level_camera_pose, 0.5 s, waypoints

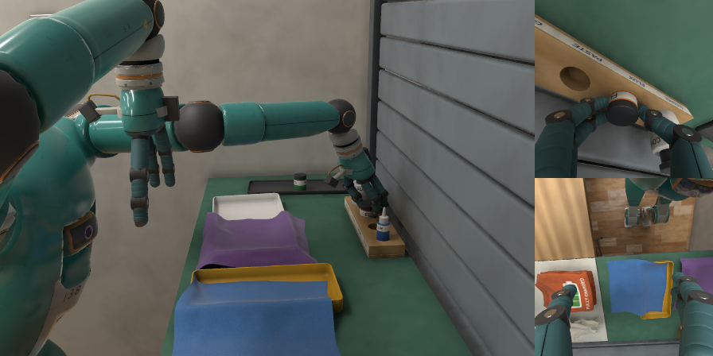R -165 234 663, 0 100 0, -1 0 100, 126, tips 0 -75 146, 12 74 147, -12 74 147. L 216 428 1088, 33 92 20, -52 0 85, 35, tips 0 25 145, 12 -27 146, -12 -27 146. Base. Camera 477, -1 31 95, 100 3 0
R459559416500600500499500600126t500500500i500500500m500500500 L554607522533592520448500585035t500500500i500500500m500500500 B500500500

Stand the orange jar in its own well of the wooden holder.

R459558416500600500499500600126 L554607522532593520447500585055t500511500i500489501m500492500
